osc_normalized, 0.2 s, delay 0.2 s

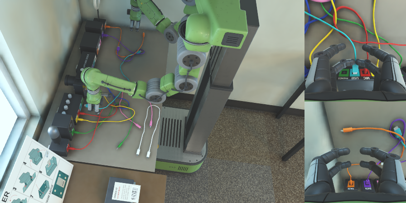R 380 -391 74, 1 0 -100, 0 100 0, 20, tips 18 -18 131, 18 18 131, -18 18 130, -18 -18 130. L 494 222 45, -1 3 -100, 0 100 3, 38, tips 19 23 142, 18 -31 146, -18 -7 132, -18 8 132. Base. Camera 206 1019 1337, 0 -57 -82, -99 -11 8

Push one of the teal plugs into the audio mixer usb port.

[0.000, 0.000, 0.000, 0.000, 0.000, 0.000, 0.67, 0.000, 0.000, 0.000, 0.000, 0.000, 0.000, 0.000, 0.000, 0.000, 0.000, 0.000, 0.000, 0.000, 0.001, -0.005, 0.000, 0.000, 0.000, 0.39, 0.000, 0.000, 0.000, 0.000, 0.000, 0.000, 0.000, 0.000, 0.000, 0.000, 0.000, 0.000, 0.000, 0.000, 0.000]
